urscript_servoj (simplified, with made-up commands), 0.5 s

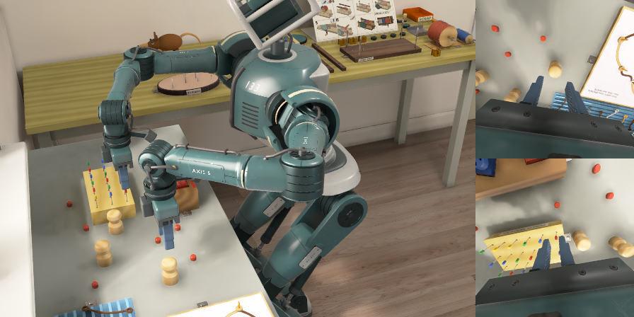R joints 95 7 -92 79 -85 90 -109, 474 28 104, 0 -1 -100, -1 100 -1, 18. L joints 118 65 -115 108 102 -87 41, 426 322 132, 0 -1 -100, -2 100 -1, 44. Torso joints 252. Base. Camera 588 1346 970, -26 -81 -53, -95 33 -2
right: servoj([1.6548, 0.1276, -1.6042, 1.3722, -1.4862, 1.5707, -1.9047])
right: rq_move(214)
left: servoj([2.0577, 1.1304, -2.0004, 1.8806, 1.7737, -1.5230, 0.7177])
left: rq_move(154)
set_torso([0.252])
set_base([0.000, 0.000, 0.0000])

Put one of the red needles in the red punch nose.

right: servoj([1.6331, 0.1175, -1.6191, 1.3668, -1.5049, 1.5494, -1.9004])
set_base([0.000, 0.000, -0.0001])
